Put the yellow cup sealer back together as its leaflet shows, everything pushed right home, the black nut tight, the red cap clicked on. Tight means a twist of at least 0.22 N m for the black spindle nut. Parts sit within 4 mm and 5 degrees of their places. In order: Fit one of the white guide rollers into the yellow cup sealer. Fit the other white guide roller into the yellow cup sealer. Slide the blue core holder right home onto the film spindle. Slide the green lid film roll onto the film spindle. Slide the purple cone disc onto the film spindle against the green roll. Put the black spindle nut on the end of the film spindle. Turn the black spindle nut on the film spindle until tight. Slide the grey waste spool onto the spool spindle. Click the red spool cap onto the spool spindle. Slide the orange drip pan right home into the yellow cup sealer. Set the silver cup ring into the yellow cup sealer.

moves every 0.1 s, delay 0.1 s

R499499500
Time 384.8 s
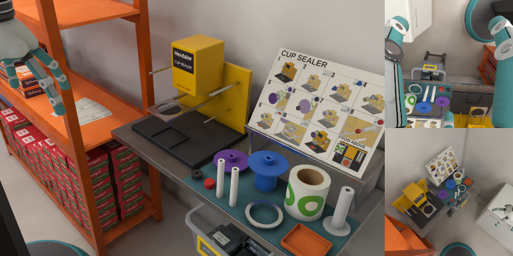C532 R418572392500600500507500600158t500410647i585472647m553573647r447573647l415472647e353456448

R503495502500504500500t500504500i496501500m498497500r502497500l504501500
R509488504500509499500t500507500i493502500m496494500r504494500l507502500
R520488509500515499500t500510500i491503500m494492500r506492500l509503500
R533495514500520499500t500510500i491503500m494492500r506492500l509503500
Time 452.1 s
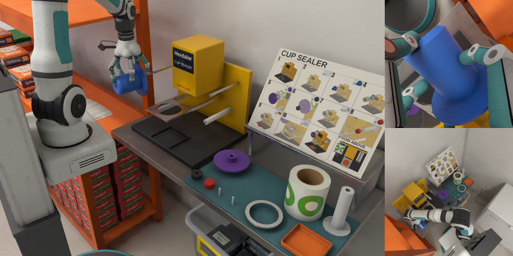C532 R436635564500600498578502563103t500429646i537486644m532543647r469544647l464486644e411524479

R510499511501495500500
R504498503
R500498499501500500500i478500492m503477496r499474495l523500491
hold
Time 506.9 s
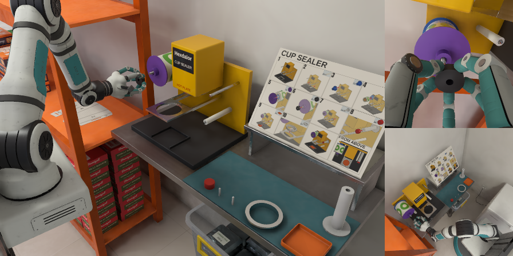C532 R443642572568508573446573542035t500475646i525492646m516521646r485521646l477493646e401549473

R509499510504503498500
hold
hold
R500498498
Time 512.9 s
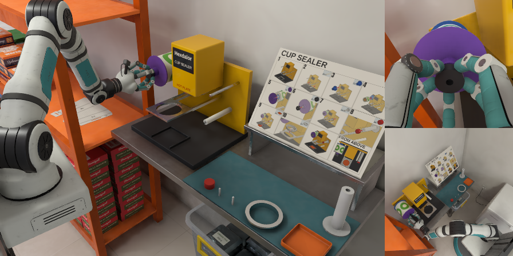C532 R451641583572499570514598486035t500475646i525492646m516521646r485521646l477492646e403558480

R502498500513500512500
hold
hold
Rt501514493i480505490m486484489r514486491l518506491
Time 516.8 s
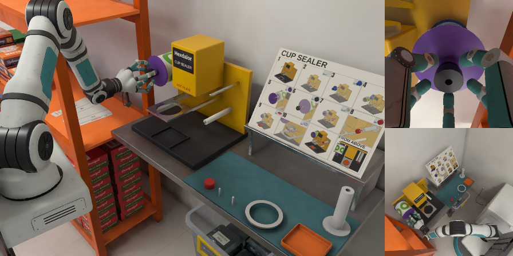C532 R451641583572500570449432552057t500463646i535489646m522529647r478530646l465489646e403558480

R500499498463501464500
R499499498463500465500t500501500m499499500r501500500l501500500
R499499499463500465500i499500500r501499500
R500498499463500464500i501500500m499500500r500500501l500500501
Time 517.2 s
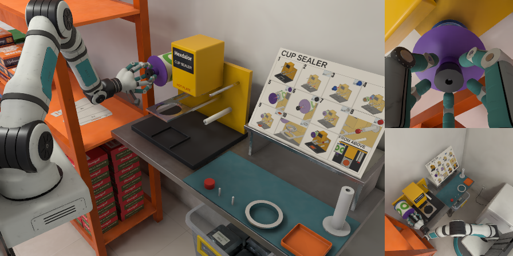C532 R451641583572500570430504572057t500464646i535489646m522529647r478530646l465489646e403558480

R500498498463500464500i500500501m499499500r500499500l501500500
R500499498464501465500t500508497i490503497m493490496r507491496l511504496
R500499498475501475500t500501500i499500500m499499500r501499500l502501500
R499499499490500490500t500502499i497501499m498498499r502497499l503501499
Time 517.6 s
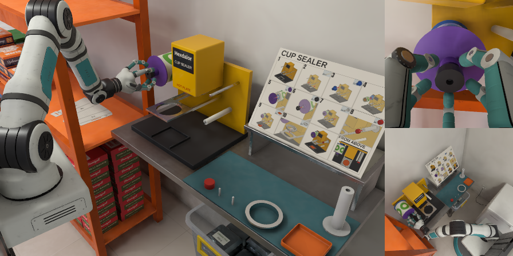C532 R451641582572500570453573549052t500466646i533489646m520527646r480527646l468489646e403558480

R499498498498500498500t500497502i503499502m503504502r498503502l496499502
R500498498m501502501l499499501
Rt500502501i498500501m499498501r501499501l502501501
Rt500507500i494502500m496494500r504495500l506502500
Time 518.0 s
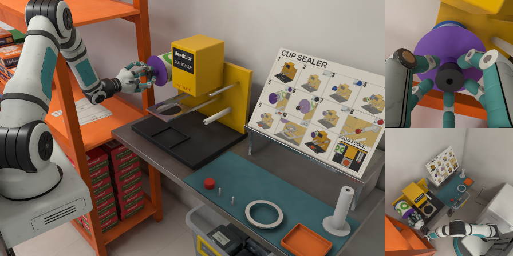C532 R451641582572499569460582542051t500466647i533490646m519526646r481527646l469490646e403558480

Rt500510500i491503500m494492500r506492500l509503500
Rt500505500i495502500m497496500r503496500l505501500
Rt500505500i495502500m500501500l505501500
Rt500506497i492503496m495493496r505493496l507502496
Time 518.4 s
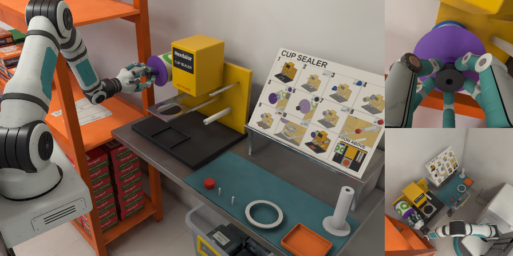C532 R451641582572500569460582542039t500473647i527491647m516522647r484522647l475492647e403558480

Rt500513493i482506490m488483490r511484490l517506490
Rt500520489i473508484m482475483r517476484l526509484
R499499499511500511500t500520489i473508483r517476483l526509484
R499499498527499526500i473508484r517477484
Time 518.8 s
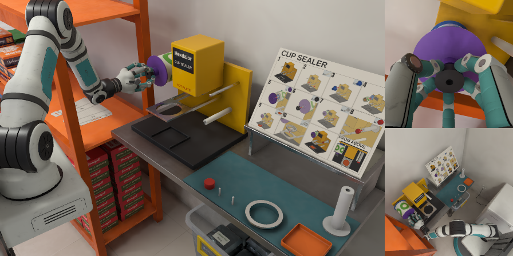C532 R451641583572500569458580544035t500475646i525492646m516521646r485521646l477493646e403558480

R499499498536499533500m482477483r517478484
R499499498537500535500
R499499498537500536500
R499499498538499536500
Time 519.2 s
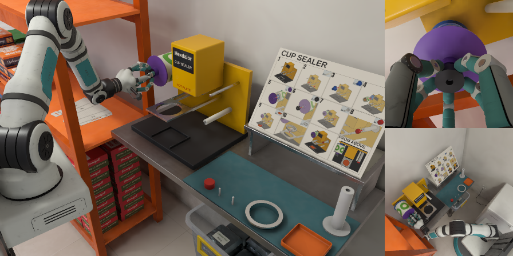C532 R451641583572500569432519571035t500475646i525492646m516521646r485520646l477493646e403558480

R499499499538499535500
R499498499537500535500
R499498499537499536500
R499498499538499536500
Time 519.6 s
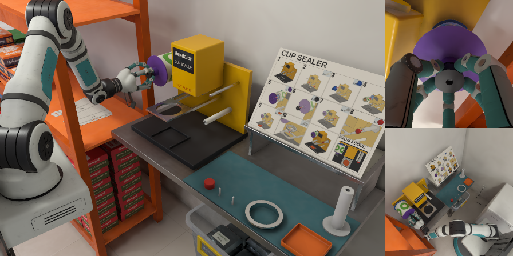C532 R451641583572500569443444560035t500475646i525492646m516521646r485520646l477493646e403558480

R498498499538500535500
R498498499538500535500
R498498499538499535500m481478483r518479484l525508485
R499497499538499535500
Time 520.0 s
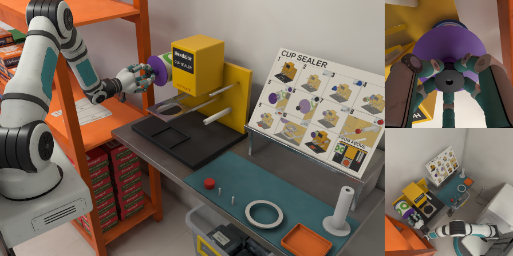C532 R451641583572500569487402513035t500475646i525492646m516521646r485520646l477493646e403558480

R499497499538499536500
R499497499538500536500
R499497499538500535500
R499497499538500535500
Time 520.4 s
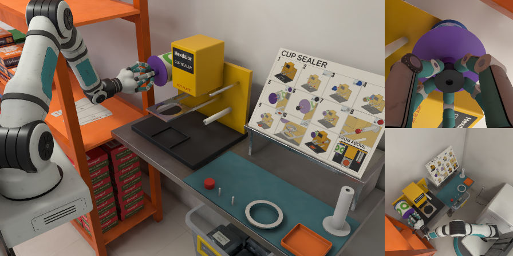C532 R451642583572500569540418459035t500475646i525492646m515521646r485521646l477492646e403558480

R499497498538499535500
R499497498538499535500
R499497498537500535500
R499497498537500536500
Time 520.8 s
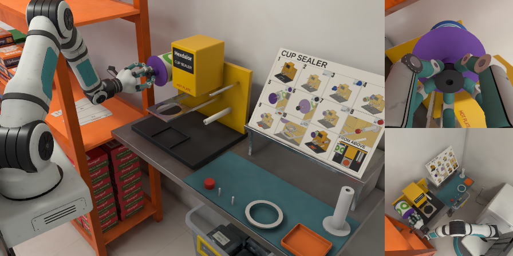C532 R451642583572500570569483429035t500475646i525492646m515521646r485521646l477492646e404558480

R499497498538500536500
R499497498538500535500
R499497498538500535500
R499497498538500536500
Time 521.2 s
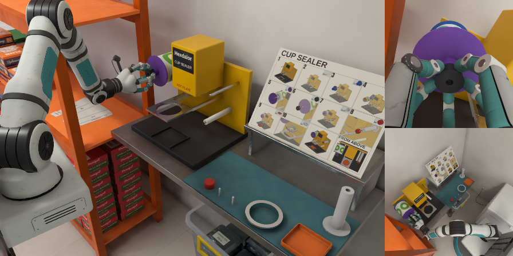C532 R451641583572500570557558442035t500475646i525492646m515521646r485521646l477493646e403558480

R500498498538500536500r519479484
R500498498537500535500
R500498498537500535500
R499498498532500530500
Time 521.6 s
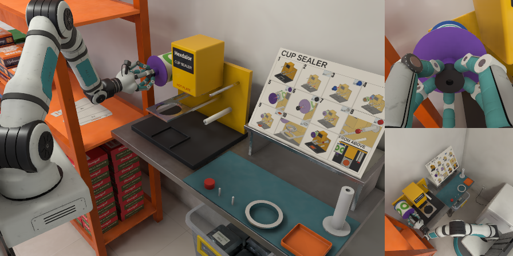C532 R451641583572500570512599489035t500475646i525492646m516521646r485521646l477493646e403558480

R499498498517500516500
R499498498505500505500
hold
hold
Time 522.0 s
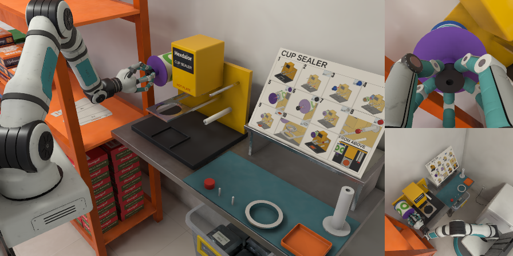C532 R451641583572500569490599511035t500475646i525492646m516521646r485521646l477493646e403558480

Rt500512494i483505491m488486491r512487491l515505492
Rt500502499i497501499m498497499r502498499l503501499
Rt500499500i501500500m500501500r500501500l499500500
R500499498
R500499498t500499500m500500499r500500499
Ri500500499l499500500
Rt500496500i503498500m502502500r498502500l497499500
Rt500492500i508497500m504506500r495506500l491497500
Rt500492500i508497500m505507500r494507500l491496500
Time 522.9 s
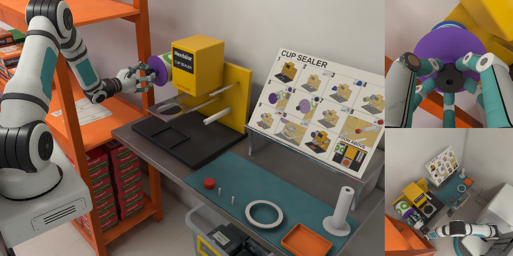C532 R451641583572500569490599511041t500472646i528492646m518523646r483524646l474492646e403558480

Rt500494500i505498500m503505500r496505500l493497500
Rm501502500
hold
R500499499494500494500
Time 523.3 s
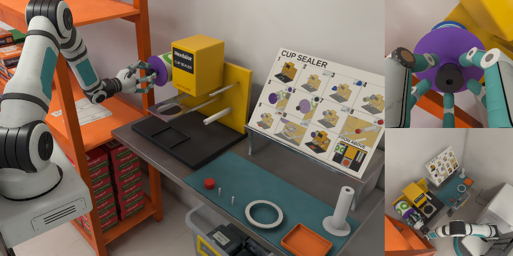C532 R451641583572500569490599511057t500464646i535489646m522529647r478530646l466489646e403558480

R500499499480500480500
R500498498469500470500
R500498498464500466500
R500498498463500465500
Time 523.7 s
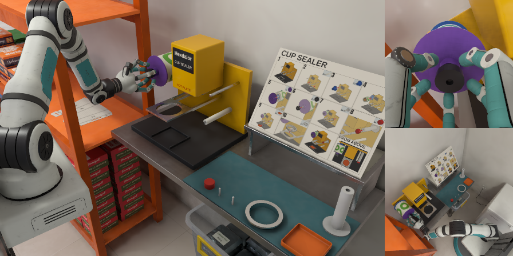C532 R451641583572499570516597484057t500464646i535489646m522530647r478530646l465489646e403558480

R500499498464500465500
R500499499464500465500
R499499499464501465500
R499498498464501465500
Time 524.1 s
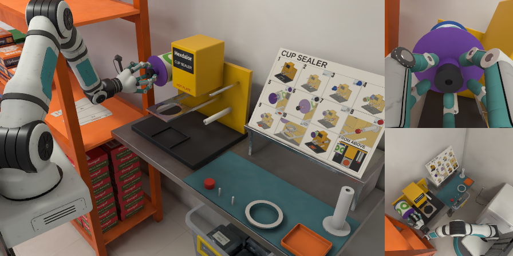C532 R451641583572500570559553439057t500464646i535489646m522530647r478530646l465489646e404558480

R500498498464500465500
R500498499464500465500
R500499499463500465500
R500499498463500465500
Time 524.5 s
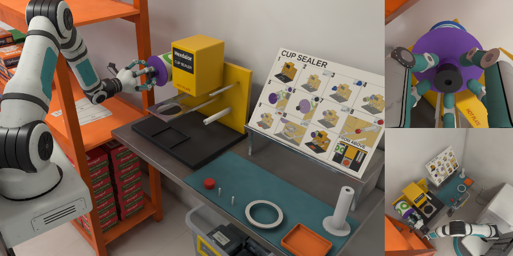C532 R451641583572499570568479430058t500464646i535489646m522530647r478530646l465489646e403558480

R500498498464501465500
R500498499464501465500
R499499499464500466500
R500499498464500466500
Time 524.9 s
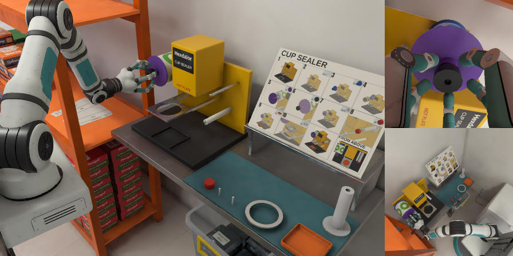C532 R451641583572499569538416460058t500464646i535489646m522530647r478530646l465489646e403558480

R500499498464500465500
R500498498463501465500
R500498499463501465500
R499498499464500465500
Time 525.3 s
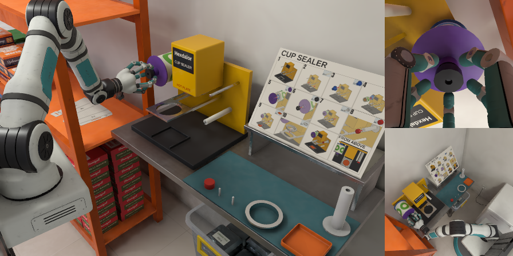C532 R451641583572500569486402514058t500464646i535489646m522530647r478530646l465489646e404558480

R499499498464500465500
R500499498464500465500
R500499499464501465500
R500499499464501465500
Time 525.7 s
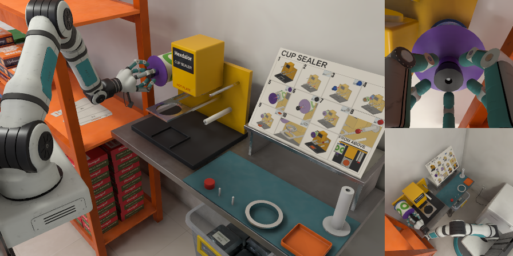C532 R451641583572499570442443559058t500464646i535489646m522530647r478530646l465489646e404558480

R499499499464500465500
R500498498463500465500t500502500i498501500m499498500r501499500l502501500
R500498498464501465500t500503499i495502499m497496499r503497499l504501499
R500499498464501465500t500501500i499500500m499500500r500500501l500500501
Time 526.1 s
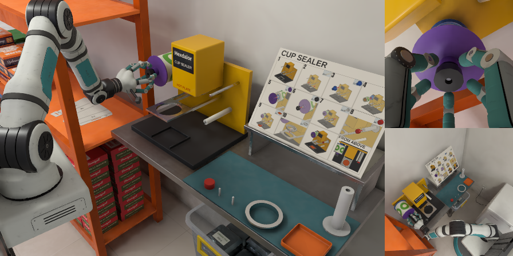C532 R451641583572500570431518571057t500464646i535489646m521529647r478530646l465489646e404558480

R500499499464500465500t500501500i499500500m499499500r500499500l501500500
R500498499470500471500t500507498i491503497m494492497r506492497l510503497
R500498498484501485500t500501500i499500500m500499500r501499500l501501500
R499499498495500496500t500498501i502499501m501502501l499500501
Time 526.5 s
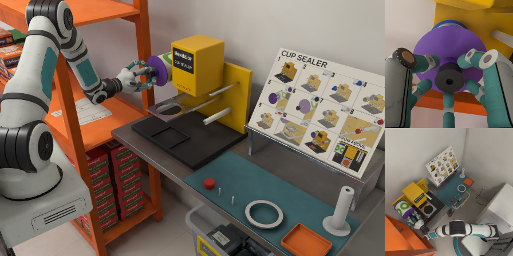C532 R451641583572499570457578545050t500467646i531490646m519526646r480527646l469490646e404558480

hold
Rt500501501i499500501m499499501r500499501l501500501
R500498499t500506500i494502500m496495500r503495500l506502500
Rt500510500i491503500m494492500r505492500l509503500
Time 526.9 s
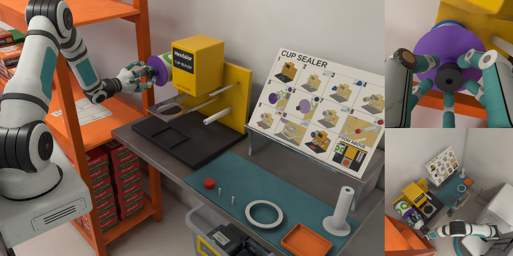C532 R451641583572500570460582541051t500466647i532489647m519527647r480527646l468490647e403558480

Rt500506500i495502500m497495500r503496500l505502500
Rt500505500i500501500m500499500r503496500l505502500
Rt500506497i491503496m495492496r505494496l508502496
Rt500512493i481506490m489484490r511486491l517505491
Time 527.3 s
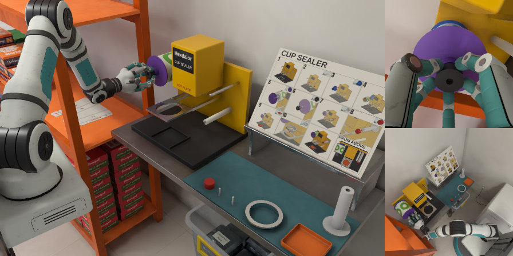C532 R451641583572500570460582541039t500474647i527491647m516523647r484522647l475492647e403558480

Rt500514492i478507488m486481488r513483489l519506489
R500499498506500505500i479507489r512484490
R499499498521500519500t500513494
R499499498533500531500
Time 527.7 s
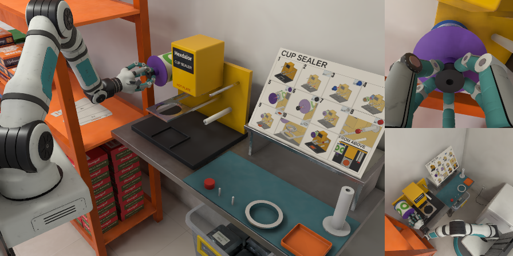C532 R451641583572500570454575548036t500475646i526492646m515521646r485521646l477493646e404558480

R499499498537500535500t500515493i477508488m486481488r513483489l520506489
R499499498537500536500t500517491i474509485m484478485r515480486l523508486
R499499498537499536500t500519490i472509484m483477484r516478485l525508485
R499499498538499535500
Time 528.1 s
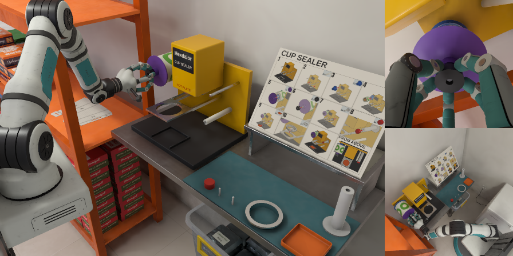C532 R451641583572500569431507572035t500475646i525491646m515521646r485520646l477492646e403558480

R499499498538500535500r517479485
R499499499537500536500
R499498499537499536500
R499498499538499535500
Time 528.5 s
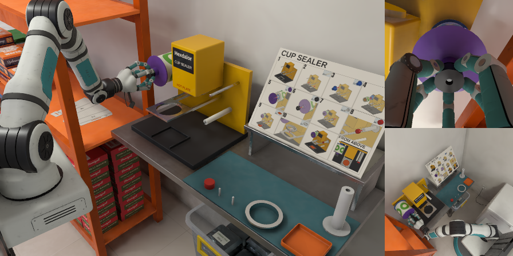C532 R452641583572500569448434554035t500475646i525491646m515521646r485520646l477492646e404558480

R499498499538500535500
R498498499537500536500
R498498499538499536500
R498498499538499535500
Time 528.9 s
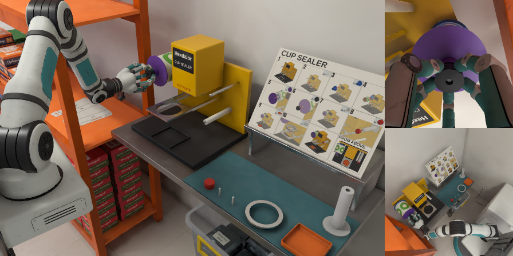C532 R452641583572500569496400505035t500475646i525491646m515521646r485520646l477492646e403558480

R498498499538499535500
R499497499538500535500
R499497499537500535500
R498497499538499535500
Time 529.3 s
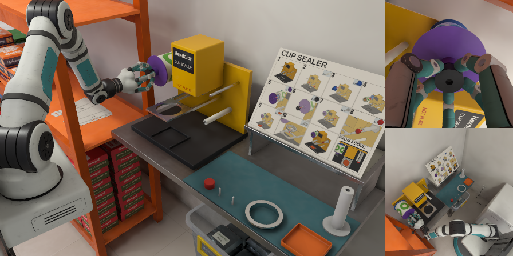C532 R452642583572500569546425452035t500475646i525492646m515521646r485520646l477492646e404558480

R499497499538499536500
R499497499538500536500
R499497498538500535500
R499497498538500535500
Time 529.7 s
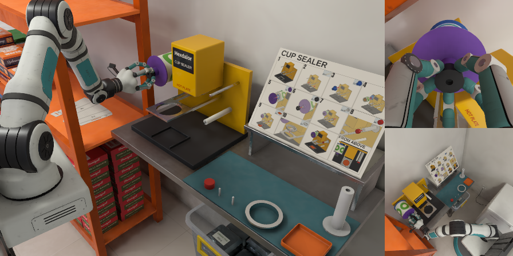C532 R452642583572500569569495428035t500475646i525492646m515521646r484520646l477492646e404558480

R499497498538500535500
R499497498538500535500
R499497498538499535500
R499497498538499536500
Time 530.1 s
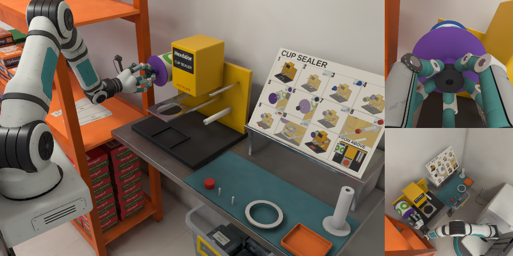C532 R451642583572500570552567447035t500475646i525492646m515521646r485520646l477492646e403558480

R499497498537500536500
R500498498537500535500
R500498498536500534500r518480485l525509485
R500498498524500522500
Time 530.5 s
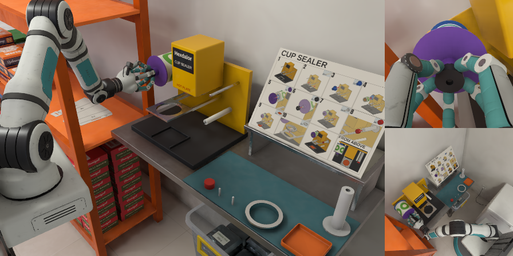C532 R451641583572500570504600497035t500475646i525492646m515521646r485520646l477493646e404558480

hold
R499498498501500501500t500517491i475507486m484479486r516481486l522507487
Rt500513494i480506490m487484490r513485491l517506491
Rt500511495i483505492m489487492r510488493l514505493
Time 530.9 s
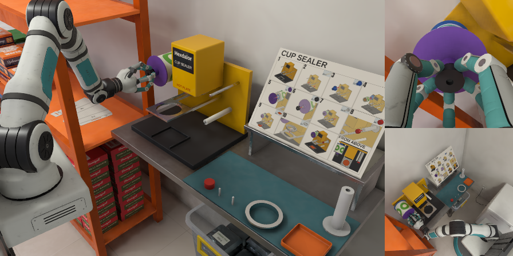C532 R451641583572500570490599510035t500475646i525492646m516521646r485521646l477493646e404558480

Rt500504498i493502497m496495497r504495497l506502497
Rt500499500i499500500m500499500r500499500l501500500
Ri500500499m500499500r500500499l499500500
Rt500499500i500500499m500500499
Ri500500499m500500499r500500499l499500499
Rt500498500i502499500m501501500r499502500l498499500
R500499498t500494500i506498500m503505500r496505500l493497500
Rt500492500i508497500m505508499r494508500l491496500
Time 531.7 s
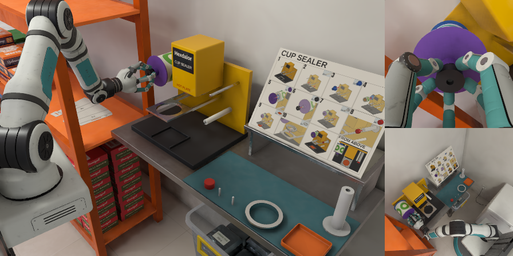C532 R451641583572500570490599510041t500473646i528491646m517524647r483523646l474492646e404558480

Rt500493500i505498500m504506499r496505500
Rm502503500
hold
R500498498499500498500
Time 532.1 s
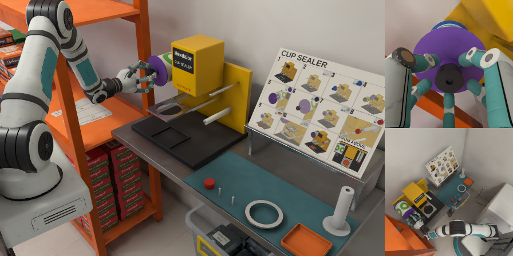C532 R451641583572500570490599510057t500464646i534488646m522530646r479529646l466489646e404558480

R500498498486500486500
R500499499471501473500
R500499499465501466500
R499499499463500464500
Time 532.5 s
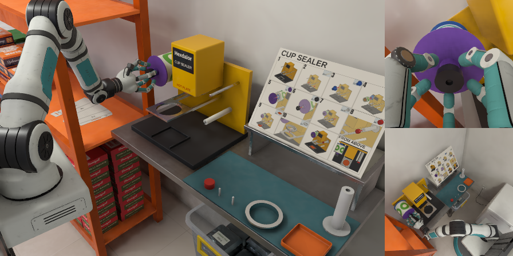C532 R452641583572500569512599488057t500464646i534488646m522530646r479529646l465489646e404558480

R500499498463500464500
R500498498463500465500
R500498498463500465500
R500498498463500464500
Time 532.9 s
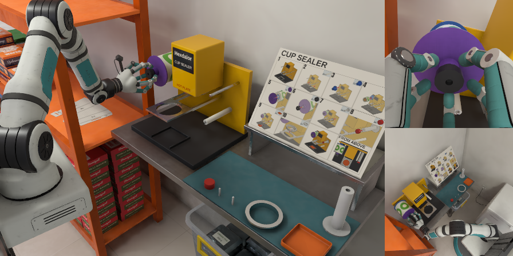C532 R451641583572500570557558442057t500464646i534488646m522530646r479529646l465489646e404558480

R500499499463501464500
R500499499463501464500
R499499498463500465500
R500499498463500465500
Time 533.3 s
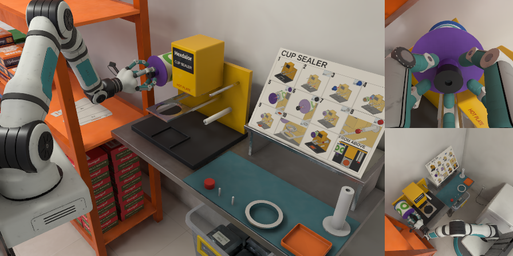C532 R452641583572499569568482429057t500464646i534488646m522530646r479529646l465489646e404558480

R500498499463500464500
R500498499463500464500
R499498498463501465500
R499499498463501465500
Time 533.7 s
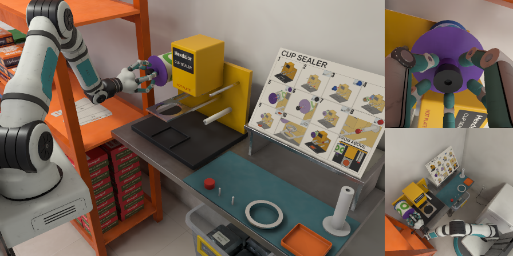C532 R452641583572499570539418459057t500464646i534488646m522530646r479529646l465489646e404558480

R500499499463500464500
R500499499463500464500
R500498498463501465500
R500498498463501465500
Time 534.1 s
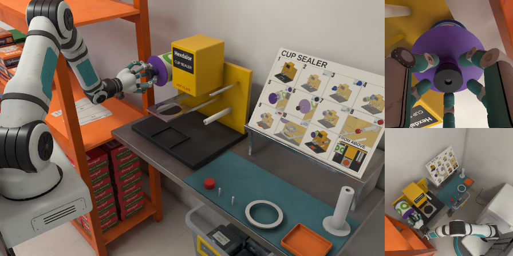C532 R451641583572499570487402513057t500464646i534488646m522530646r479529646l465489646e404558480

R500498499463500464500
R500499499463500464500
R500499498463501464500
R499499498463501465500
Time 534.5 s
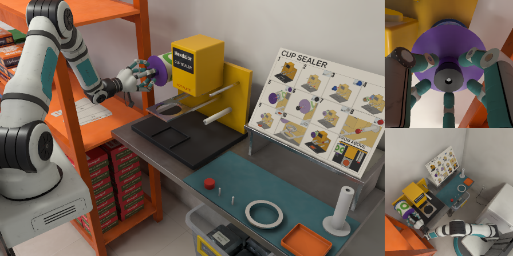C532 R452641583572499570442444559057t500464646i534488646m522530646r479529646l465489646e404558480

R499499499463500465500
R500498499463500464500i499501500m500499500
R500498498463501464500t500506498i491503497m495492497r505493497l508503497
R500499498463501465500t500502500i499501500m499498500r501498500l502501500
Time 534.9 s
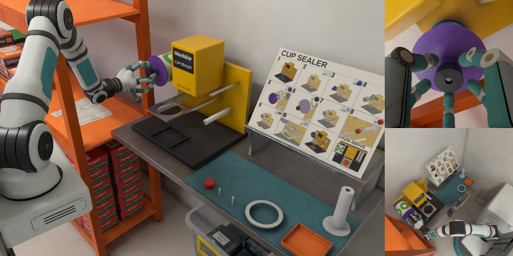C532 R451641583572499570432519570057t500464646i534488646m522530646r479529646l465489646e404558480

R500499499463500465500t500507498i491503497m494492497r505492497l509503497
R500498499471500472500t500498501i502499501m501502501r498502501l497499501
R500498498487500487500i503499501r498502501l497499501
R499499498497500497500m503504502r497504502l496499502
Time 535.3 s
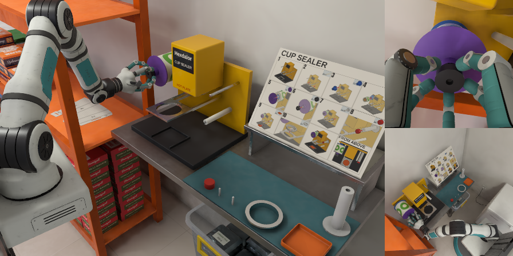C532 R452641583572500570458579544044t500469645i528491645m518524645r482524644l472491644e404558480

hold
Rt500503501i498501501m499498501r501499501l501500501
Rt500506500i494502500m496495500r504496500l505502500
Rt500510500i490503500m494492500r506493500l508503500
